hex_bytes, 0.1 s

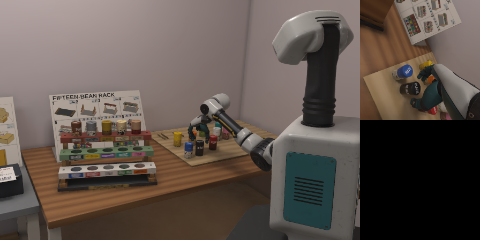R 113 523 1486, 15 97 21, -83 0 56, 55, tips 15 11 125, 24 82 126, 6 82 125, -10 40 66, -22 39 59. Base. Camera 612, 1 28 96, 100 -4 0

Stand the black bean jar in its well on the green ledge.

8148008448008008008437FF8218008007DF8008007DF800800800800800800800800800800
